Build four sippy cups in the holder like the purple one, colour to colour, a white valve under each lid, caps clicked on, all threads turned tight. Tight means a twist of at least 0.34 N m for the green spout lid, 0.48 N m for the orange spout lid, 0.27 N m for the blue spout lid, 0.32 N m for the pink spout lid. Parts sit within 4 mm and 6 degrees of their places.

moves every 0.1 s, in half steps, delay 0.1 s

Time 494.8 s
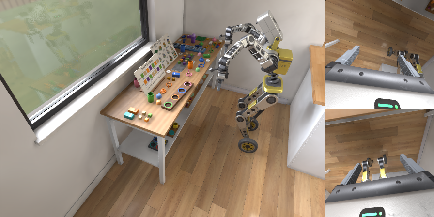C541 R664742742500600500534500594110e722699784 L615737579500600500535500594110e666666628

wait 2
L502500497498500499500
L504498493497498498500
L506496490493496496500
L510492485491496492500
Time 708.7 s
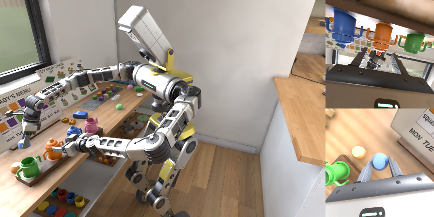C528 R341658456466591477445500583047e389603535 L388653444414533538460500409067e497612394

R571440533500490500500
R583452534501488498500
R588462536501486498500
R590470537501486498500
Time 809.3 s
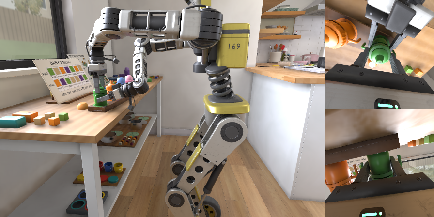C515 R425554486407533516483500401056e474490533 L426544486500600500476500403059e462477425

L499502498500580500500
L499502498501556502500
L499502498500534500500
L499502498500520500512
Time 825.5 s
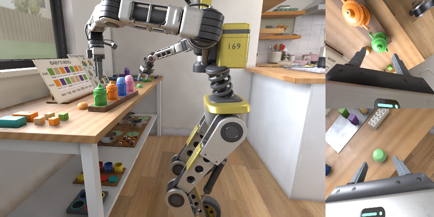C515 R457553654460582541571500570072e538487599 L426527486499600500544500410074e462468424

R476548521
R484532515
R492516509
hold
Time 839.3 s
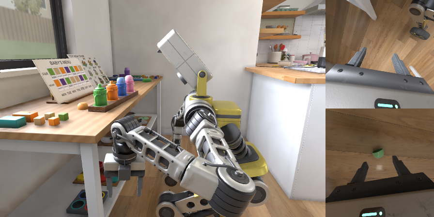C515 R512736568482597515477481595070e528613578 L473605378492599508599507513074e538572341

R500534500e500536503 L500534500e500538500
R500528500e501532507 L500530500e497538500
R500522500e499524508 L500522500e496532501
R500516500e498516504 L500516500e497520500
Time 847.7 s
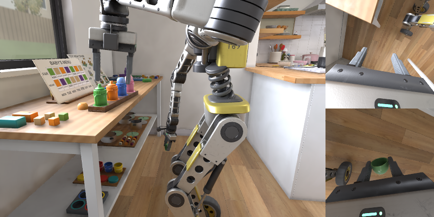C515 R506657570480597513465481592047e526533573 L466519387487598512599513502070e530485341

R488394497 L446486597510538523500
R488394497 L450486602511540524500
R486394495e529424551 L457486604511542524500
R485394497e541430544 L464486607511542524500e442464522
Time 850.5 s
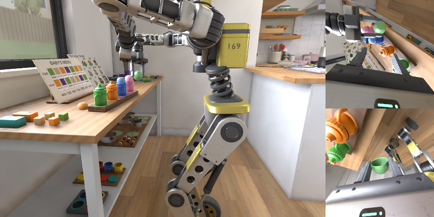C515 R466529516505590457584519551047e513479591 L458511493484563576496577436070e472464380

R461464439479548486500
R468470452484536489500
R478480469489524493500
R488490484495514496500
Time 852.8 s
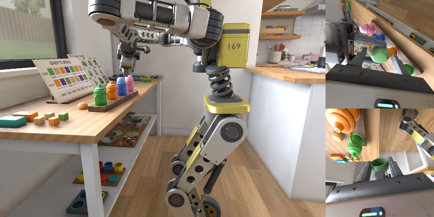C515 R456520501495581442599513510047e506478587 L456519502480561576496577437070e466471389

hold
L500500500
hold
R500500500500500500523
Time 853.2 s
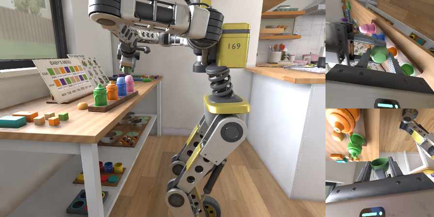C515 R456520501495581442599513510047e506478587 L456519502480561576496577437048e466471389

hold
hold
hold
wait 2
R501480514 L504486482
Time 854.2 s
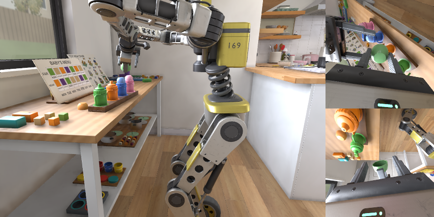C515 R457514505495581442599514510071e510475589 L455516496479567571499572431047e468464387

L436524479450486478500
L437530478450484478500
L437534478448484479500
L438536479450486481500
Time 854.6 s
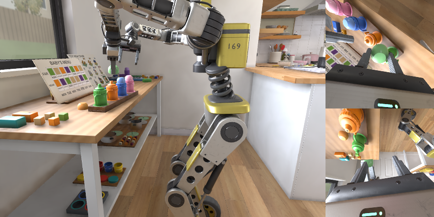C515 R457511507495581442599513510071e511474590 L440521491486591539517541410047e466458401

L444534480455486481500
L457528483466488486500e497516581
L470520488475492491500
L484508495488496497500
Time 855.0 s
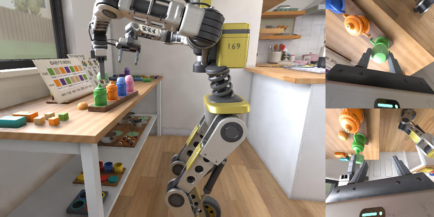C515 R457511508495581442599513510071e511474590 L429528487498600506530506405047e463462421

hold
L499500498
hold
hold
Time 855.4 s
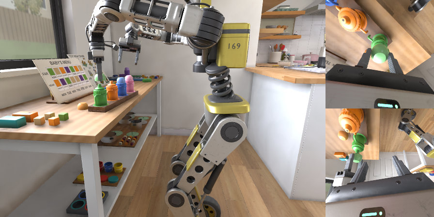C515 R457511507495581442599513510071e511474590 L427529486500600500531500405047e464463425

hold
L494514499498500501500
L490530497498500504500
L493538498
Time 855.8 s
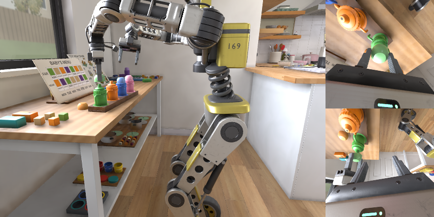C515 R457511507495581442599513510071e511474590 L426532486498600500531500405047e463464425

L496534498
L499528498
L500522500
L500512500
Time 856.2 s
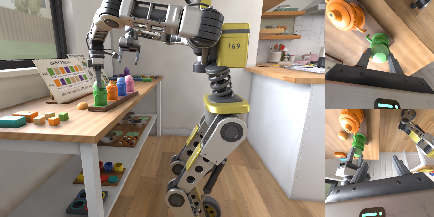C515 R457511507495581442599513510071e511474590 L425538486498600500531500405049e463467425

L500506500498500501516
L500504500
L501500502500500500500
hold
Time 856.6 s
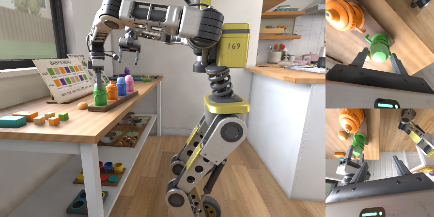C515 R457511507495581442599513510071e511474590 L425539486497600499531500405065e463468426

hold
hold
L500480500
L500460500e504476499
L500456500500500497500e505474504
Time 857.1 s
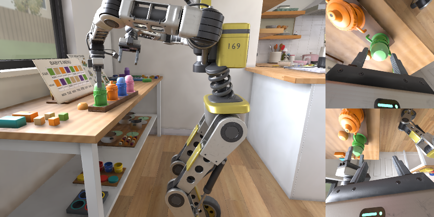C515 R457511507495581442599513510071e511474590 L425535486497600499531500405065e463466425

L500464500501500494460
L500480500500500497460
L500496500500500500460
L500508500500500500475
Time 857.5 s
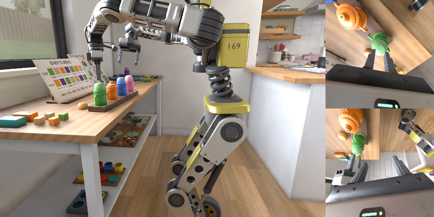C515 R457511507495581442599513510071e511474590 L425530486499600500531500405014e464464426

L500516500
L500520500
L500518500
L500518500
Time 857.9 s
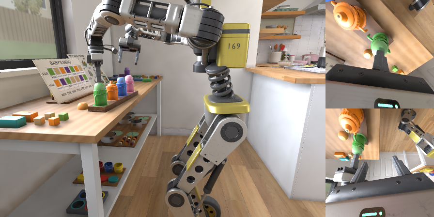C515 R457511507495581442599513510071e511474590 L425533486499600500531500405000e463465426

L500522500
L502528499
L502534499
hold
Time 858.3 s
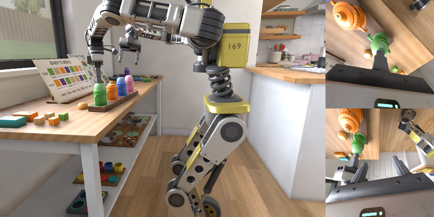C515 R457511507495581442599514510071e511474590 L425533486499600500531501405000e463466426

hold
hold
L500516500
L500496500499500498540
L502480499499500498540
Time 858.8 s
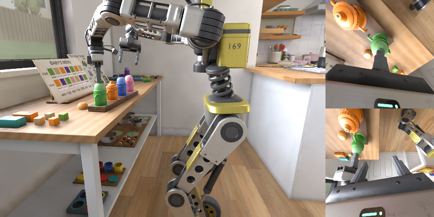C515 R457512507495581442599513510071e511475590 L425533486500600500531500405000e463466426

L502468499500500500540
L503478500500500500540
L500494500500500500536e503490500
hold
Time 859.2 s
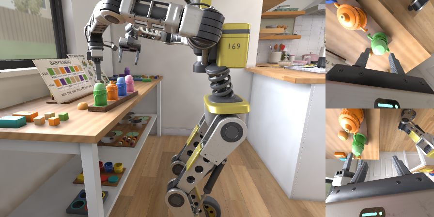C515 R457511507495581442599513510071e511474590 L426529486500600499531499405070e463464425

hold
hold
hold
L500520503
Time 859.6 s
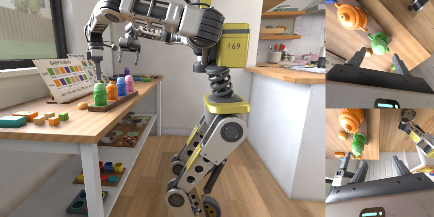C515 R457511507495581442599513510071e511474590 L425529486500600500531500405076e464463426

L500542503
L498556501
L500556500
L500546500e498520504
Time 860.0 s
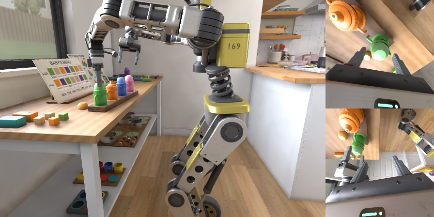C515 R457511507495581442599513510071e511474590 L425538486500600499531499405076e463468426

L500534500e500512503
L500518500
hold
hold
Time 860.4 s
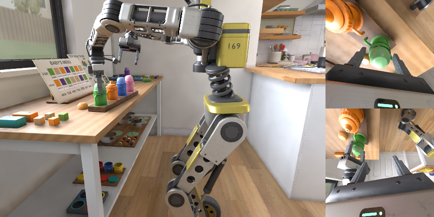C515 R457511507495581442599513510071e511474590 L426545486500600500531500405076e462471427

L500498500500500500475
hold
hold
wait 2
L500500500500506500500
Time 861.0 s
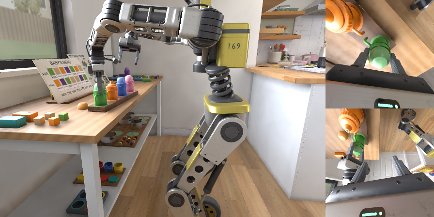C515 R457511507495581442599513510071e511474590 L426544486500600500531500405059e462471427

L500500500500512500500
L500500500500514500500
L499500498500512500500
hold
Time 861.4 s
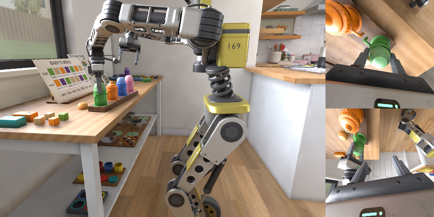C515 R457511507495581442599513510071e511474590 L426544486500600500523500403059e462472427

L500498500500500500517
L500500500500500500500
hold
L500500500
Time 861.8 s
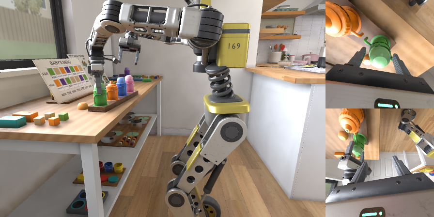C515 R457511507495581442599513510071e511474590 L425544486500600500522500402076e462472427

hold
hold
L500478500
L500452500
L500426497e507458492
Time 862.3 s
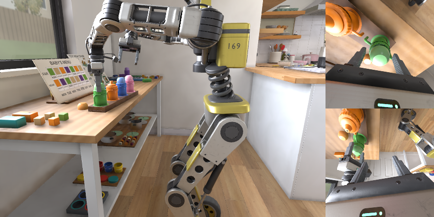C515 R457511507495581442599513510071e511474590 L425539486500600500522500402076e462469426

L499416488e509452485
L495430458e505460458
L492454428e505468431
L489476407e505478418
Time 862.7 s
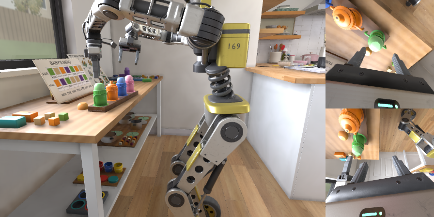C515 R457511508495581442599513510071e511474590 L425525480500600500522500402076e464462422

L490490402e508488413
L489494405e512494417
L490494412e513496429
L492496431e514496446
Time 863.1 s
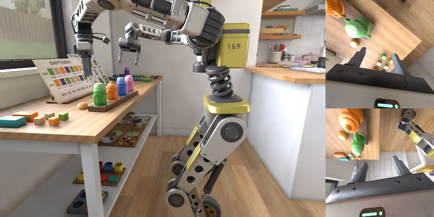C515 R457511507495581442599513510071e511474590 L422522456500600500522500402076e466458399

L495498454
L497500477
L499500493500500500500
hold
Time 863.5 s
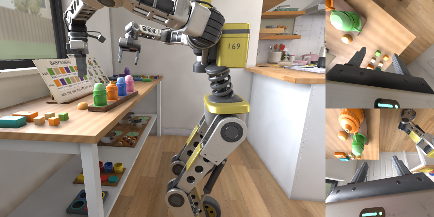C515 R457511507495581442599513510071e511474590 L421522450500600500522500402076e467458395

hold
B500500499
B504500490
B511500473
L498500504 B518499456
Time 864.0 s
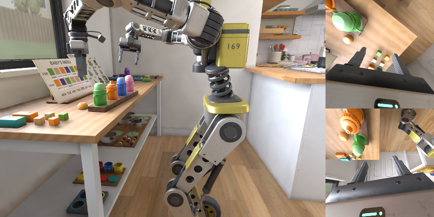C515 R457511509493581442599514508071e512474590 L420522453500600500520500402076e466458396

R498502504 B522499445
L500500503 B524499441
B522499445
B517499456
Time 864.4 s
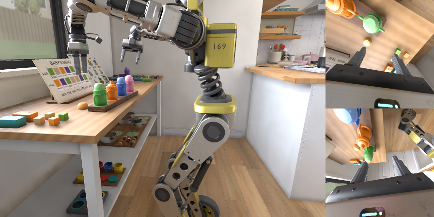C515 R455511530483581444599513489071e525474599 L409522481500600500501500400076e442458417

B511499473
B504500490
R499498496 L499500496
hold
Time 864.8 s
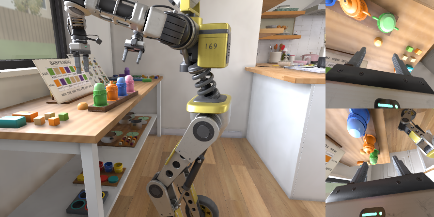C515 R455511535480581445598513484071e529474600 L406522489500600500496500400076e437458424

R500500500
hold
hold
hold
L496520501500490500496
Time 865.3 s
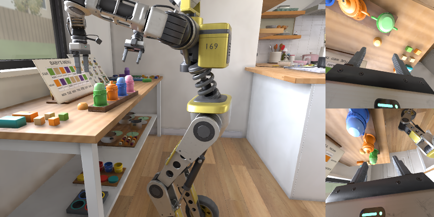C515 R456511534480581445598513485071e529474600 L407522488500600500496500400076e437458423

L491544505500476500500
L486566505500464500500
L485580507500458500500
L484584505500456500500e493534523
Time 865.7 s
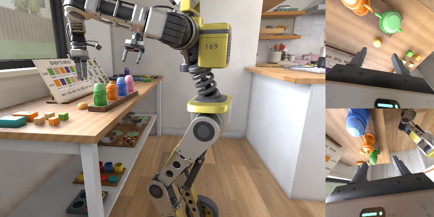C515 R456511535480581445598513484071e529474600 L404533489500600500517500401072e435465426

L485578507500456500500
L488560507500466500500
L492542503501478502500
L496520501501490502500
